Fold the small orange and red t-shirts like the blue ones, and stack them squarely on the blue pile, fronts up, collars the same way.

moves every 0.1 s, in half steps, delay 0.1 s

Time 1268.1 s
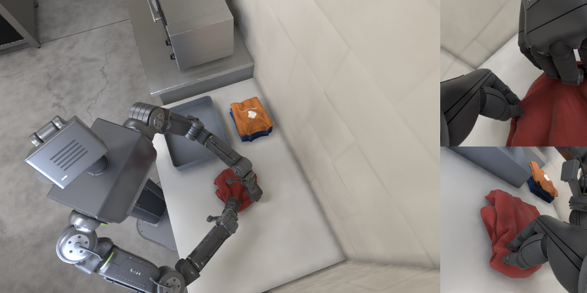C567 R498791298500600500522500598003t511528606i515543605m503543606r489542603l477541592e448721224 L525791307505600493447509585000t512469605i514457606m503459606r489461602l476459592e455744378

Rt501486499i502520500m500518500r500521499l501522500 Lt500517500i502480501m500479501l501477500
Rt501483500i501520499m500516500r501516499l502515499 Lt500519500i501481499m501484500r500484499l502485499
Rt500490500i501510499m500508500l501507499 Lt500511500i501491499m501491499r501491499l502493499
Rt500497500i501502500l500503499 L496500499t500504500i501497499
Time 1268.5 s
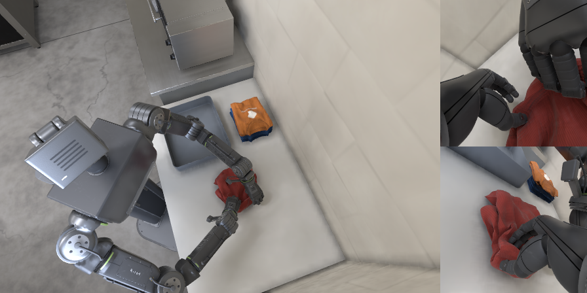C567 R498791297500600500522500598037t513515604i518565605m503564605r489564602l477565592e448721224 L525791307505600493447509585036t513485604i518436605m504438605r489438602l476435592e455744378

Ri500499500
hold
hold
L498498500
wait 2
R498496500 L498496500
hold
R498494500 L498494500
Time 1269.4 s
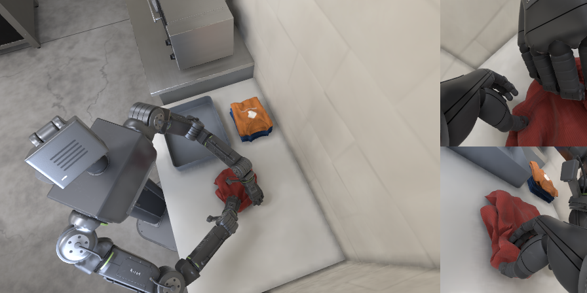C567 R498791298500600500522500598037t513514604i518564605m503564605r490565602l477566591e448721224 L525791307505600493447509585037t513486605i518436605m504436605r490435602l477434592e455744378

R498492500 L498492500
R498488500 L498488500
R498486500e507488496 L498486500
R496482499 L498482500
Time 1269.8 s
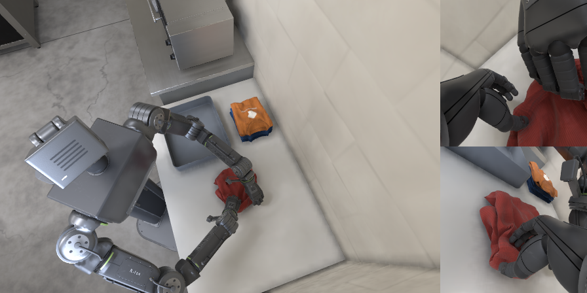C567 R499790297500600500522500597037t513514604i518564605m503564605r490565602l477566591e448720224 L525790307505600493447509585037t513486605i518436605m504436605r490435602l477434592e455744379

R496476499 L498476500
R496470499 L498470500
R498470500 L498470500
R498478500
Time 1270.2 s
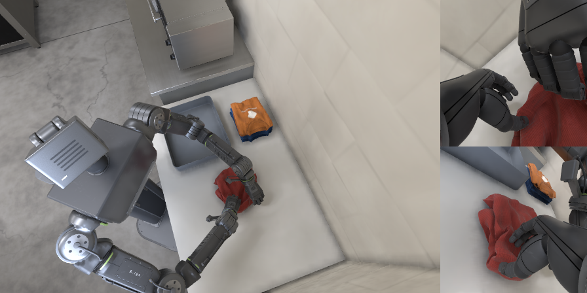C567 R498787297500600500522500598037t513514604i518564605m503564605r490565602l477566591e449719222 L525787307505600493447509584038t513486605i518436605m504436605r490435602l477434592e456744379

hold
hold
hold
hold
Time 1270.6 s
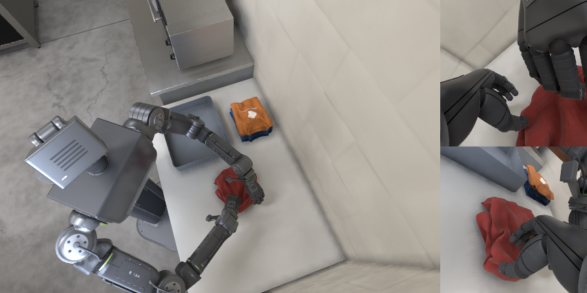C567 R498784297500600500522500598037t513514604i518564605m503564605r490565602l477566591e449717221 L525784307505600493447509585038t513486605i518436605m504436605r490435602l477434592e456744380

R493492504500504500500 L496490509500496500500
R489482512502508500500 L495480521500494500500
R483470520504512499500 L494468542501488502500
R476462529504516499500 L494460556501486502500
R473460535505520497500 L494460568501482502500
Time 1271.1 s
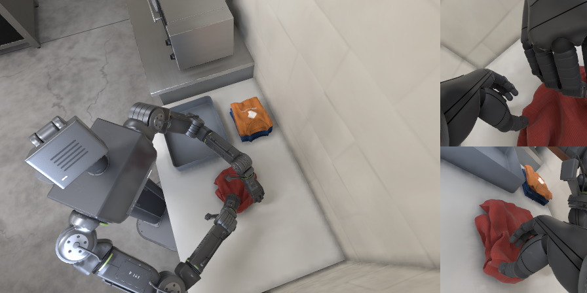C567 R497782299500600501526499596037t513514604i518564605m503564605r490565602l477566591e449717220 L525782311505600493444508582038t513486605i518436605m504436605r490435602l477434592e455743383

R470462538505522497500 L492466576502480500500
R470468540505522497500 L491476580502480500500
R469474542504520499500 L490486584502482500500
R471478544504518499500 L490492584502482500500
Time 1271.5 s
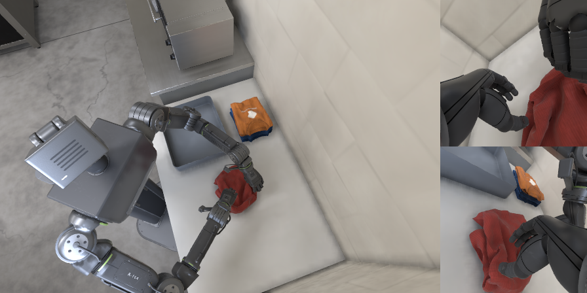C567 R494777304502600503536497593037t513514604i518564605m503564605r490565602l477566591e448717220 L524777321505600494437508577038t513486605i518436605m504436605r490435602l477434592e451741390

R471482544504518499500 L491494586502482500500e462480546
R473484545502518499500 L491494586502482500500e460480544
R471486544502518499500 L489496586501482502500
R473486545502516499500 L487496585501484502500
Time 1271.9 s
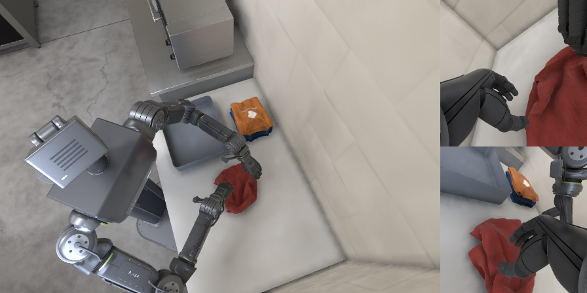C567 R489774311502600504545495589037t513514604i518564605m503564605r490565602l477566591e447721222 L523776334505600495430507571038t513486605i518436605m504436605r490435602l477434592e445737398

R473490545502516499500 L487498585502484500500
R475490545502516499500 L487496585502484500500
R475494543502516499500 L488498583502484500500
R478494538502514499500 L491496572502486500500
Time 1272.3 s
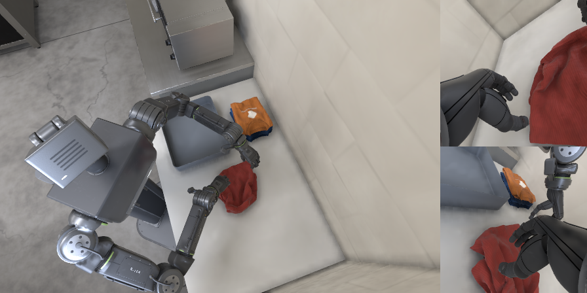C567 R486772319503600505553494585037t513514604i518564605m503564605r490565602l477566591e446725227 L521776348504600496424506564038t513486605i518436605m504436605r490435602l477434592e439733404

R482496531502510499500 L490498557502488500500
L493498535
R492498508
R496498501500502500500
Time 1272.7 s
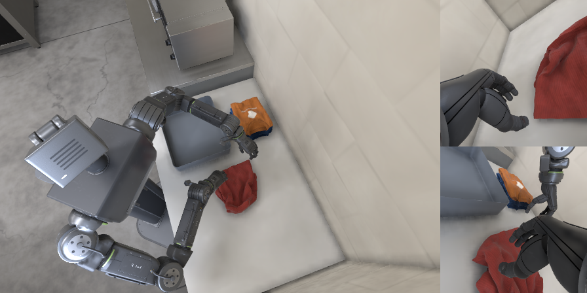C567 R483772324504600506558493581037t513514604i518564605m503564605r490565602l477566591e444729231 L520775358504600497419506559038t513486605i518436605m504436605r490435602l477434592e434730409

hold
hold
hold
R497508505498494500500e511490505 L496504499500506500500
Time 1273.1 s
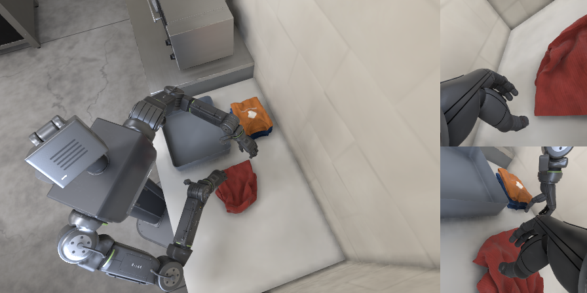C567 R483772324504600506559493581037t513514604i518564605m503564605r490565602l477566591e444729231 L520775359504600497419505558038t513486605i518436605m504436605r490435602l477434592e434729409

R497516512496486501500e518486511 L496512499498512500500
R497528520493474502500 L495524497499522498500
R497536528491466504500 L495532495499528498500
R496542532491460504500 L493538494499534498500
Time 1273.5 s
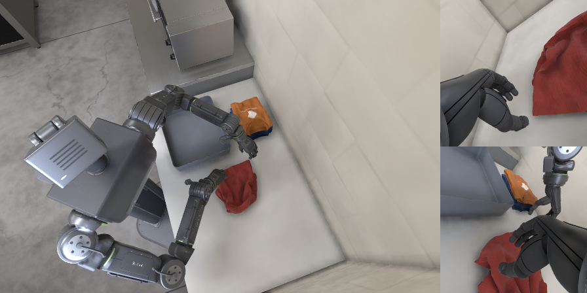C567 R483774326503600504552495585037t513514604i518564605m503564605r490565602l477566591e446727233 L520778359505600496423506564038t513486605i518436605m504436605r490435602l477434592e435728410

R496544534491458504500 L493540496497536497500
R496546534491456504500e524488555 L493540494497536497500
R496544534491458504500e514498561 L493538494497536497500
R495538530491464502500e504508559 L493534494499532498500
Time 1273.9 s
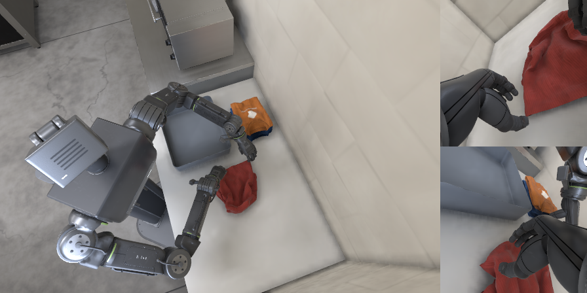C567 R482782332500600499531501595037t513514604i518564605m503564605r490565602l477566591e451724239 L519784358505600494437508577038t513486605i518436605m504436605r490435602l477434592e438726411

R496530524493470502500e498510549 L495526497499526498500
R496518516
hold
hold
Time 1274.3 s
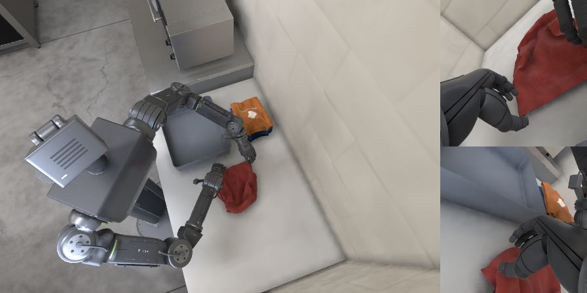C567 R482786335499600495516505599037t513514604i518564605m503564605r490565602l477566591e451725247 L519788357505600493448509585038t513486605i518436605m504436605r490435602l477434592e441726410

hold
hold
R495500495500506498500t500503500i500498500m500497500r500497500l500496500
R492500490502516499500i500499500m500499500r500496500e482520487 L498500500
R489500485505528497500t500510498i500495499m500497499e466536479 L498502500500498500500
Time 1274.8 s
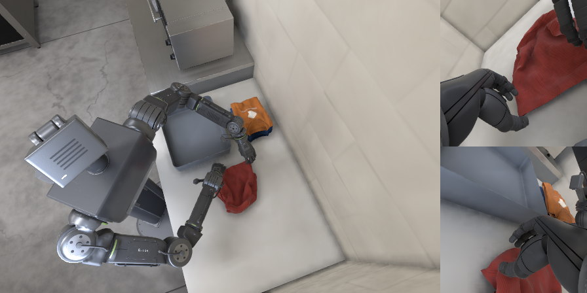C567 R482787335499600495517505598035t513516604i518563605m503563605r490563602l477564591e451726248 L518789357505600493448509585038t513486605i518436605m504436605r490435602l477434592e441726410

R486498480505540497500t500501500i500499500m500499500e455544473 L498502500
R485498478505546497500t500507499i500496500m500497500 L498504500500496500500
R485498476507550498500t500498501i500500501m500499501 L500506500500496500500
R487500476507550496500t500505500i500497500m500498500 L500508500500496500500
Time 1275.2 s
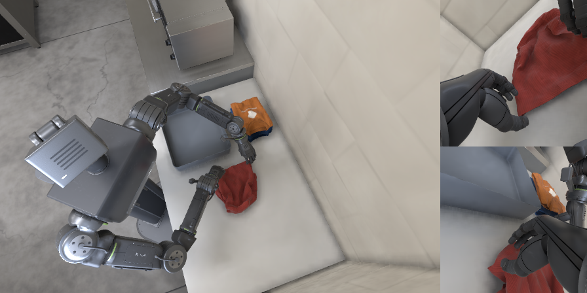C567 R480787333500600497536503593026t513522604i518560605m503561605r490561602l477562591e446731244 L519789357505600493447509584038t513486605i518436605m504436605r490435602l477434592e441727410

R487504476507550496500t500496501i500501500m500499500 L500510500500496500500
R487514478505546495500 L498514500
R486524480505540497500t500496500i500501500 L496516499
R488532483505536497500m500501500 L496520499
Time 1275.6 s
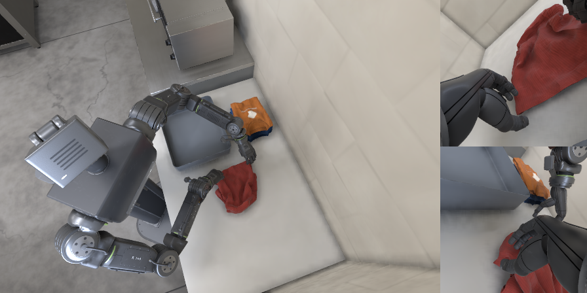C567 R478788329501600501559499581028t513519605i518560605m503560605r490561602l477562591e437738241 L519791358505600493446509583038t513486605i518436605m504436605r490435602l477434592e441728409

R491536487505530497500 L498522500
R492540492502522499500 L498524500
R495542495 L499524498
R497536497 L498524500
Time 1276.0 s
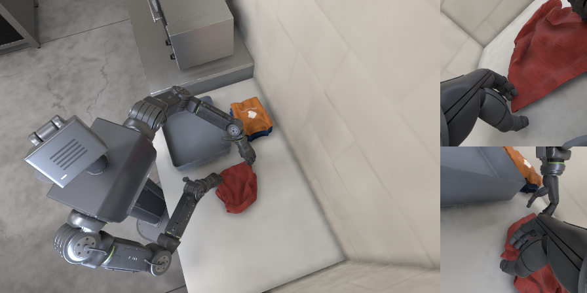C567 R477794328502600503571497570029t513518604i518560605m503561605r490561602l477562591e429743241 L519795358505600493446509583038t513486605i518436605m504436605r490435602l477434592e441729408

R499530498 L499520498
L498512500
hold
Lt500499500
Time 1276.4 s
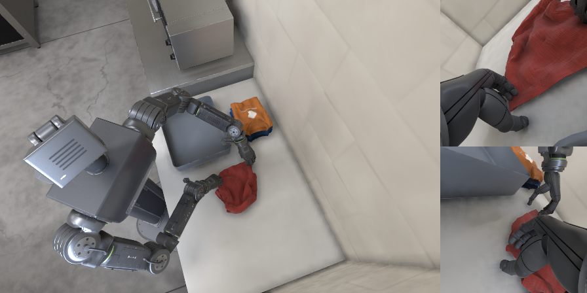C567 R477798327503600503572496569029t513518604i518560605m503561605r490561602l477562591e428744243 L519797358505600493445509583038t513486604i518436605m504436605r490435602l477434592e441730406

Rm500499500
hold
hold
R499504498502500499500t500504500i500496500m500496501r500495500l500494500 L499506498495500497500t500495500i500505500m500505500r500505500l500503500
R499504498503500497500 L499506498489500493500
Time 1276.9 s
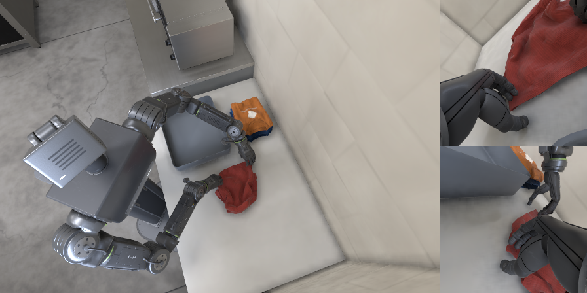C567 R477798328503600503572496569027t513519604i518559605m503559605r490559602l477561591e427744243 L519797358505600493445508583036t513485604i518437605m504437605r490436602l477435592e442730406

R499504498505500495500t500504500i500496500m500496500r500495500l500494500 L496506499488500491500i500505500r500505500l500503500
R499504498505500495500t500504500i500496500m500495500r500495500l500495500 L496506499486500490500i500505500m500505500r500505500l500504500
Ri500496500r500495500l500495500 L499508498486500490500i500505500r500505500
Rt500504500i500495500m500496500r500495500l500495500 L499508498488500491500t500498500i500505500m500505500r500505500l500504500
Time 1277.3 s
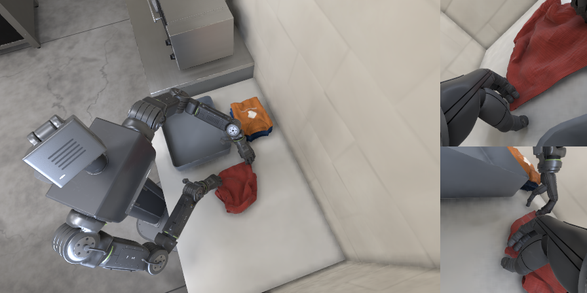C567 R477798328506600505572492569019t513523604i518554605m503554605r490554602l476554591e426745242 L518797358508599488446515583029t513485604i518443605m504443605r490442602l477439592e440731406

Rt500504500i500495500m500496500r500495500l500495500 L500508498489500493500t500501500i500505500m500505500r500505500l500505500
Rt500504500i500495500m500496500r500495500l500495500 Li500505500m500505500r500505500l500505500
Rt500504500i500495500m500496501r500495500l500495500 Li500505500m500505500r500505500l500506500
Rt500505500i500495500m500496501r500494500l500495500 Li500505500m500505500r500505500l500506500
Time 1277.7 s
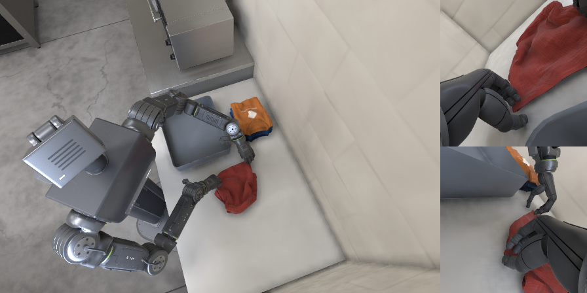C567 R477798328506600506572491569010t513527604i518548605m503550605r490548602l476548592e426745242 L519797358511598483446520582022t513483604i518449605m504449605r490449602l477445592e438732405

Rt500505500i500495500m500496501r500494500l501495500 Li500505500m500505500r500505500l500506500
Rt500505500i500494499m500495500r500494500l501495500 Li500506500m500505500r500506500l500506500
Rt500505500i500494499m500495500r500495500l500496500 Li500506500m500505500r500506500l500506499
Rt500506500i500495499m500495500l500497500 Li500506499m500505500r500506500l500507499
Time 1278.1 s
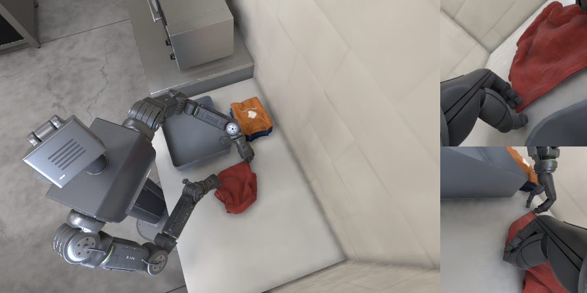C567 R477798328507600506572491569000t513531605i518543605m503544605r490541603l477542592e426745242 L519797358511598483446521582016t513483604i518455606m504455605r490455603l476452592e438732405

Rt500506500i500496499m500496501 Li500506498m500505500r500506500l500506500
Rt500508499m500495500 Lm500505500l501505500
Rt500509498i499496499m501499500 Lt500492500i499502499m500501499l501503500
Rt501518494i499492497m501496498 Lt500484498i499504498m500502498
